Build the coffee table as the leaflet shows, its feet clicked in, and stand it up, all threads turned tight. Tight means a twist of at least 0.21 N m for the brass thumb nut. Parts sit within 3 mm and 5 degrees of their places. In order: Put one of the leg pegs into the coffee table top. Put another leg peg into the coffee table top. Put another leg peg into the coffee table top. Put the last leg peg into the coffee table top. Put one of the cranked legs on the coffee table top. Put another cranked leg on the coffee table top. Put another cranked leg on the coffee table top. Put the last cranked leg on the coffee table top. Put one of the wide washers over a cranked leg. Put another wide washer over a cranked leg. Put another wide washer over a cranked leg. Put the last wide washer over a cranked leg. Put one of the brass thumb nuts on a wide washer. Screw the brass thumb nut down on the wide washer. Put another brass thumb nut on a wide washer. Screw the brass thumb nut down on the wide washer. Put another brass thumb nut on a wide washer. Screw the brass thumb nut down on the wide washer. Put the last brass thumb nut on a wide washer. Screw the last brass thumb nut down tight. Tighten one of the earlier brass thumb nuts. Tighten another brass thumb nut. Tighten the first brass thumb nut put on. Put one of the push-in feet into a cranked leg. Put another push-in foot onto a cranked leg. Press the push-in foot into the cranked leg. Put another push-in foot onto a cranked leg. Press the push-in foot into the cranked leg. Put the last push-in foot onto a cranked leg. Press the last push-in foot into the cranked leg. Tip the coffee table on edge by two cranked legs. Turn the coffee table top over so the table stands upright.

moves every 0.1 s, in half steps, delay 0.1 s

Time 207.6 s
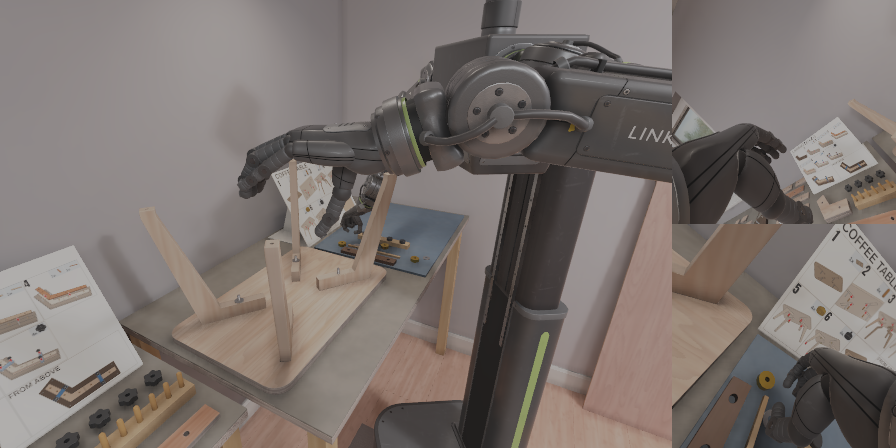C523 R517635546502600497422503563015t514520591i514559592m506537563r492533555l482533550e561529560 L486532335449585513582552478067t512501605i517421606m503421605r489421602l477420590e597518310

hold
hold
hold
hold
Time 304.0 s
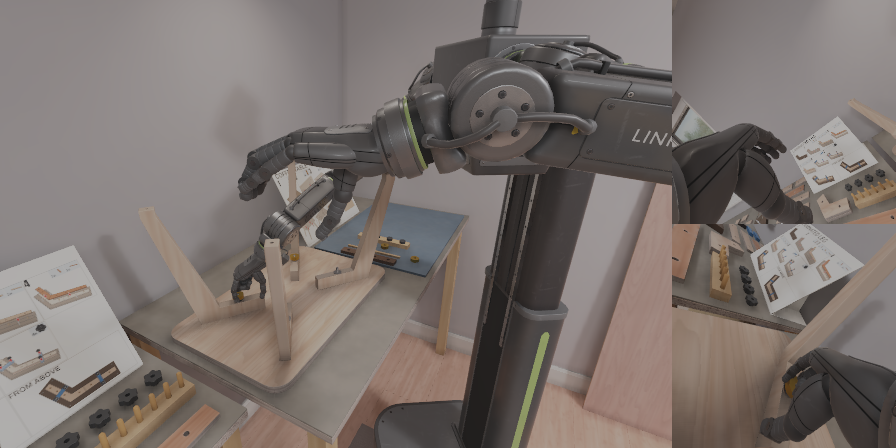C523 R443633445501600500402501479032t513510605i513572605m506536562r492534555l482533549e512561497 L487532334450585513582552478067t512501605i517421606m503421605r489421602l477420590e598518310

R482504500
R481504502i499501500
R481506504i499500500
R482506506i499499500
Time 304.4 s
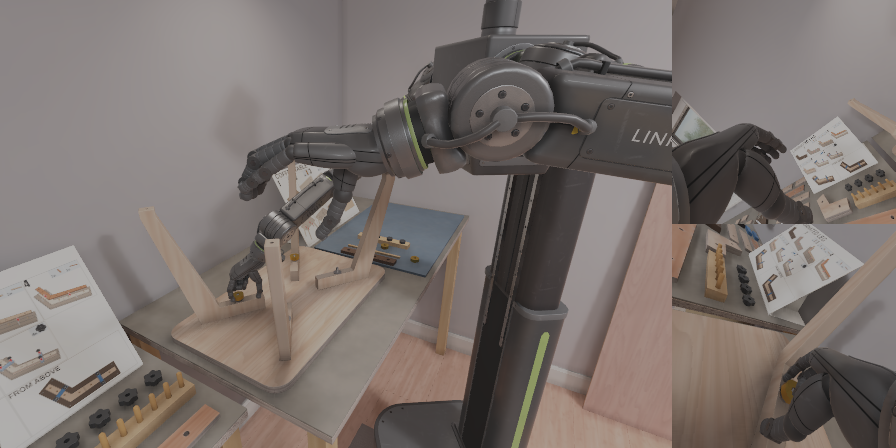C523 R441633445500600500402500479033t513509605i512573605m506536562r492534555l482533549e511561496 L487532334450585513582552478067t512501605i517421606m503421605r489421602l477420590e598518310

R486506507i499497500
R488506508i500496500
R490506510
R490506510i500496500
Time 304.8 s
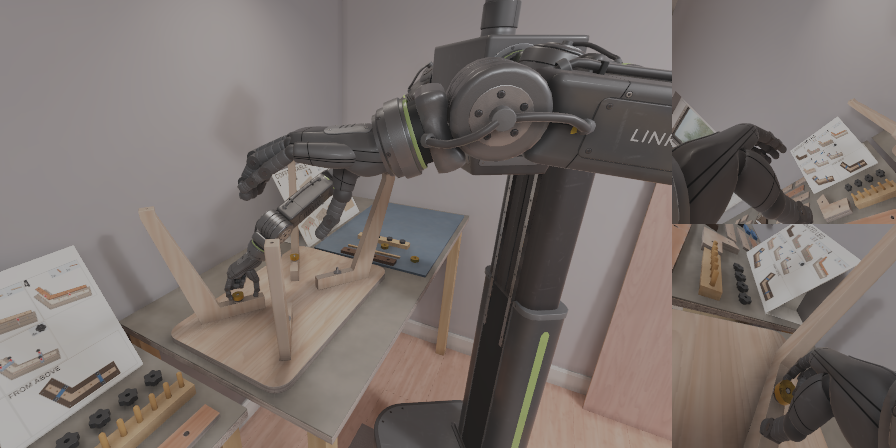C523 R439633447500600500402500479032t513509605i512572605m506536562r492534555l482533549e511560496 L487532334450585513582552478067t512501605i517421606m503421605r489421602l477420590e598518310

R493506513
R495506513i500495500
R497506514
R501506515i500495500
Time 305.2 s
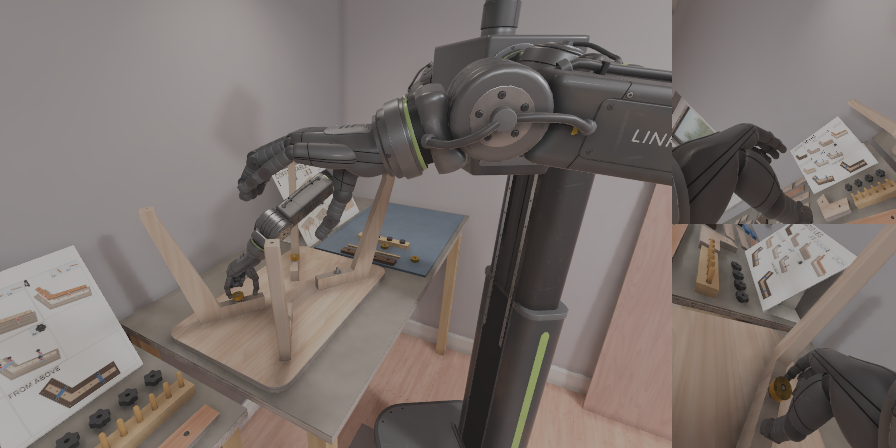C523 R438633449500600500402500479032t513509605i512571605m506536562r492534555l482533549e511560497 L486532334450585513582552478067t512501605i517421606m503421605r489421602l477420590e598518310

R503506513i500494500
R506504511
R508504510i500493499
R509504506
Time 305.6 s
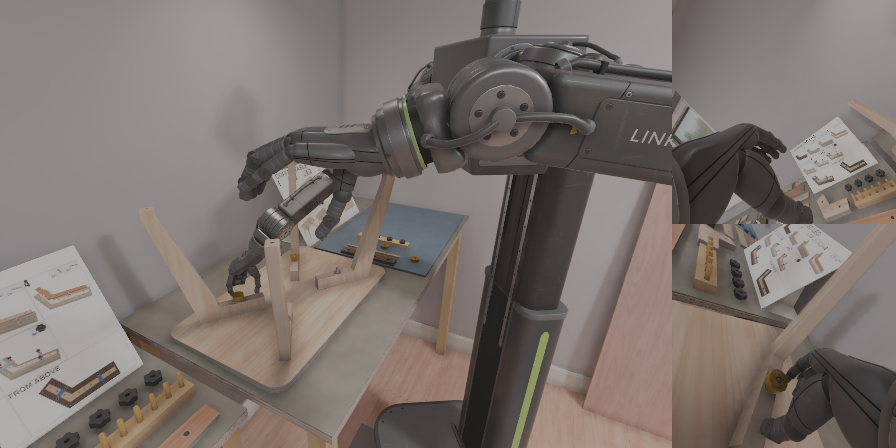C523 R439633451500600500402500479032t513509605i512571605m506536562r492534555l482533549e511560499 L486532334450585513582552478067t512501605i517421606m503421605r489421602l477420590e598519310

R511506504i501492500
R512504501
R512504501
R513504497i502494500
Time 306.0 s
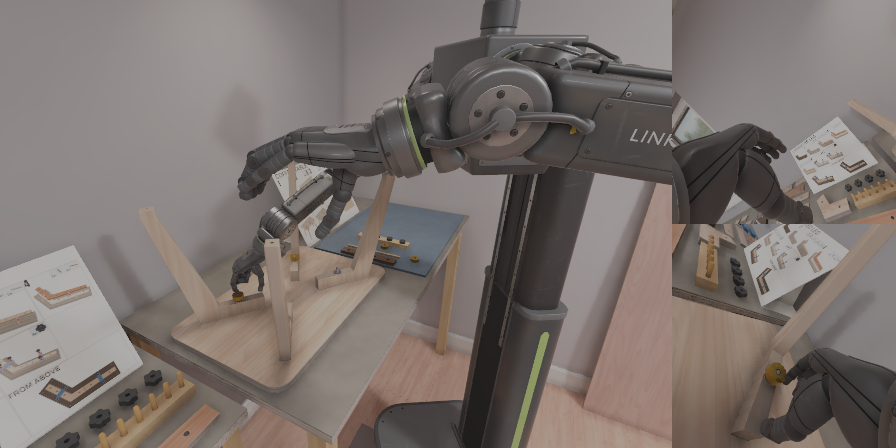C523 R441633453500600500402500479030t513509605i511568605m506536562r492534555l482533549e513561503 L486532334450585513582552478067t512501605i517421606m503421605r489421602l477420590e598519310

R512506492
R512506490
R512504490i502497500
R511504488i502499500
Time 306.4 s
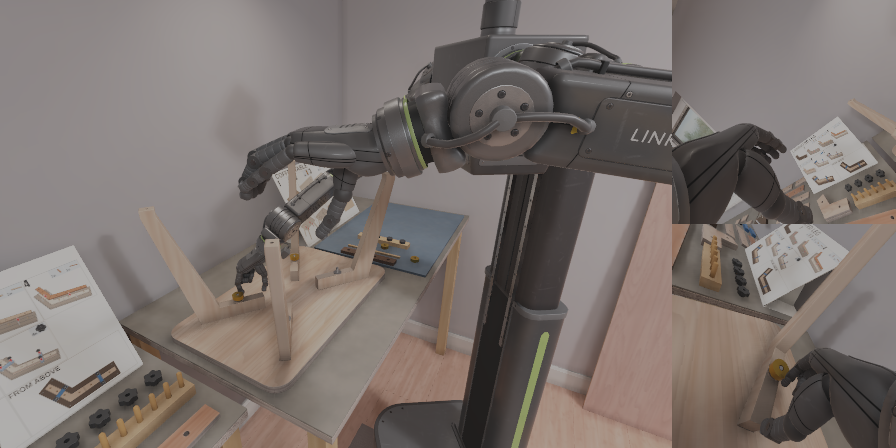C523 R444633453500600500402500480028t513509605i512565605m506536562r492534555l482533549e514561504 L487532334450585513582552478067t512501605i517421606m503421605r489421602l477420590e598519310

R507504485i502501500
R506506483
R506506483i501504500
R504506480i501505501e504496517
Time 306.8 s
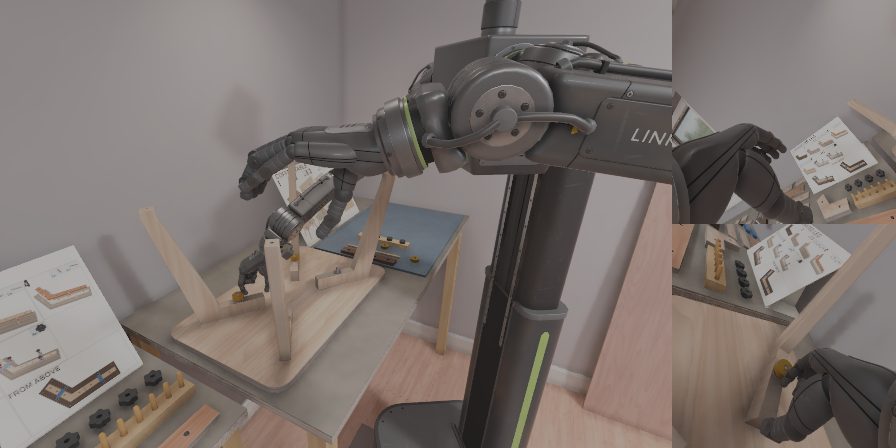C523 R446633451500600500402500480028t513510605i513563605m506536562r492534555l482533549e515562504 L487532334450585513582552478067t512501605i517421606m503421605r489421602l477420590e598518310

R502506480i501506501
R498506479i501506501
R496506481i501507500
R494506480i500507500
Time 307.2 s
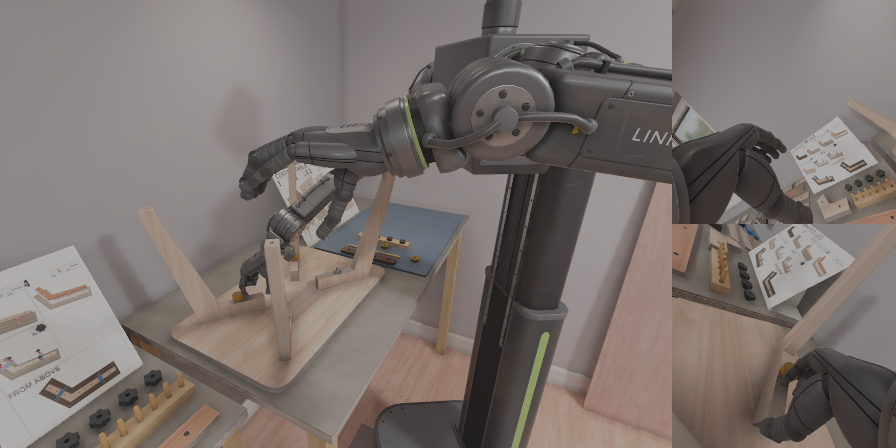C523 R447633449500600500402500479029t513510605i514565606m506536562r492534555l482533549e514562503 L487532334450585513582552478067t512501605i517421606m503421605r489421602l477420590e598518310

R492504482i500507500
R487504483i500507500
R485504484i500508500
R485504484i499508500
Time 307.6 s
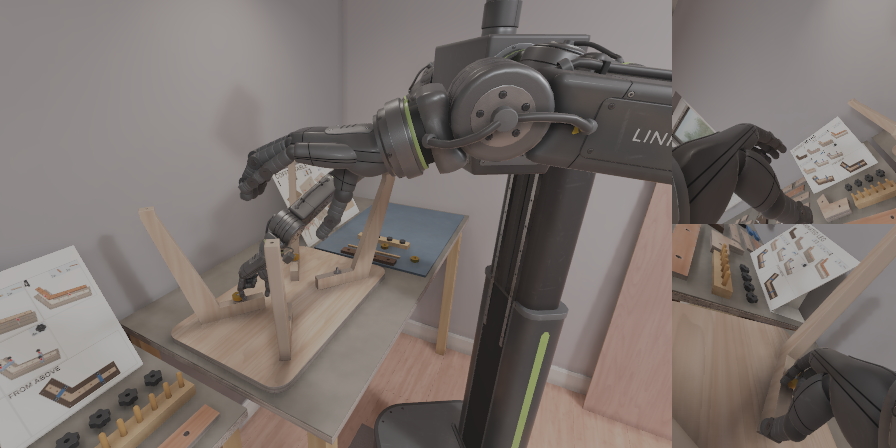C523 R446633447500600500402500479029t513510605i514566606m506536562r492534555l482533549e514562501 L487532334450585513582552478067t512501605i517421606m503421605r489421602l477420590e598518310

R483504486
R482504490i498507499
R481504494
R480504496
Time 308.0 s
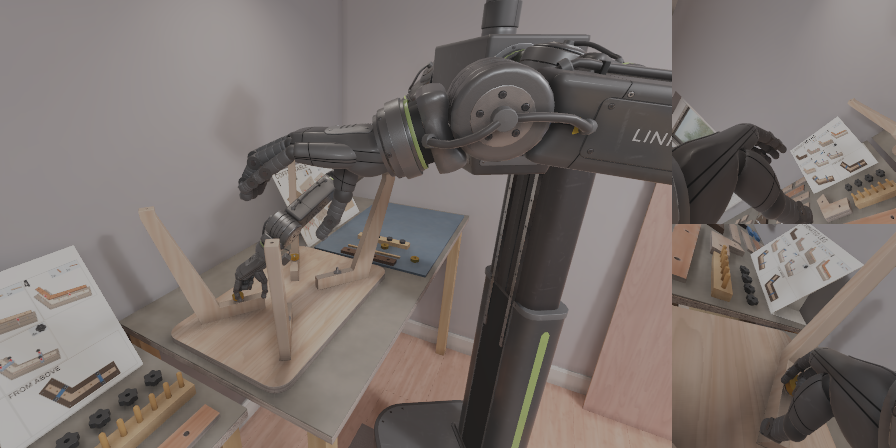C523 R444633445500600500402501479031t513510605i513570606m506536562r492534555l482533549e513562498 L487532334450585513582552478067t512501605i517421606m503421605r489421602l477420590e598518310

R480504496i498504499
R480504500
R479504502
R481504504i499502500
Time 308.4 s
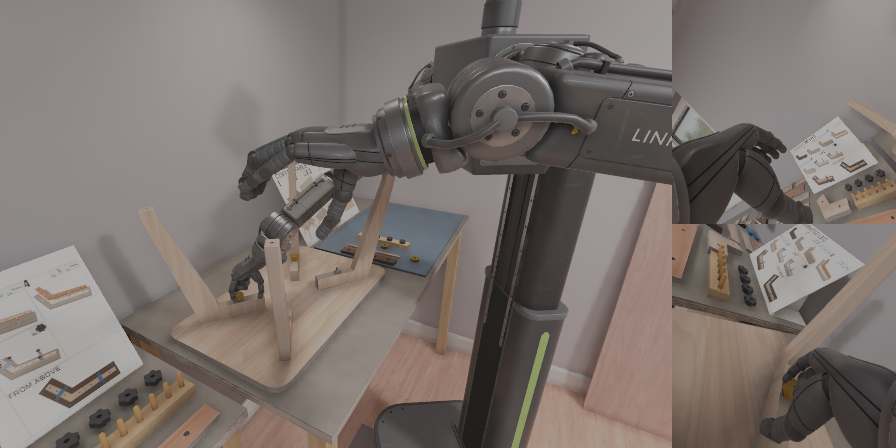C523 R442633445501600500402501479032t513509605i513571605m506536562r492534555l482533549e512561496 L487532334450585513582552478067t512501605i517421606m503421605r489421602l477420590e598518310

R481504504
R482506506i499499500
R483506504
R483506502i500496501
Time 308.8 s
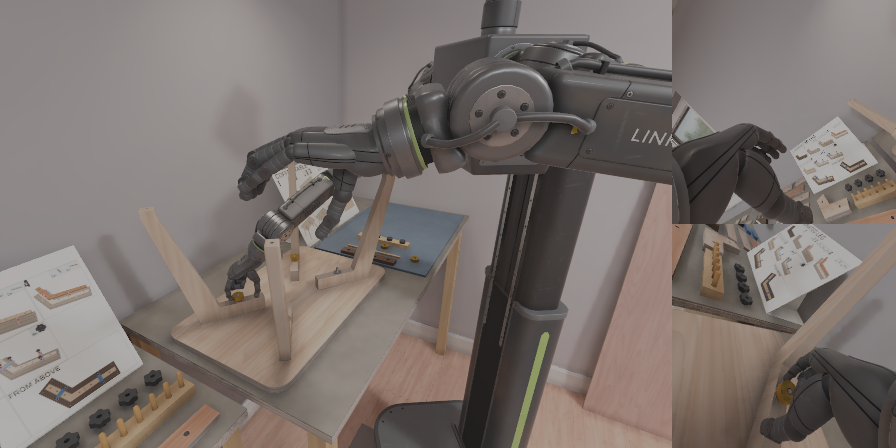C523 R439633446500600500402500479033t513509605i512573605m506536562r492534555l482533549e511560495 L487532334450585513582552478067t512501605i517421606m503421605r489421602l477420590e598518310

R483506502
R483506502i501497500
R483506504
hold
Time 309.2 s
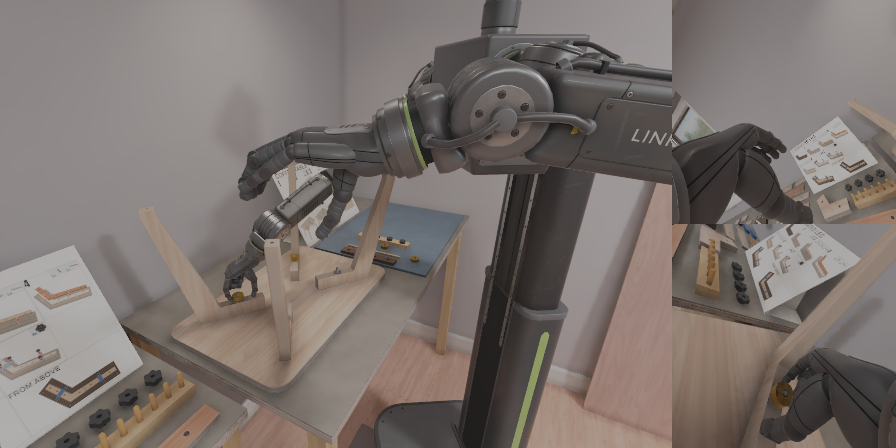C523 R437633447500600500402501479031t513509605i512569605m506536562r492534555l482533549e510560494 L487532334450585513582552478067t512501605i517421606m503421605r489421602l477420590e598518310

R490504500
hold
hold
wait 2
R498506500
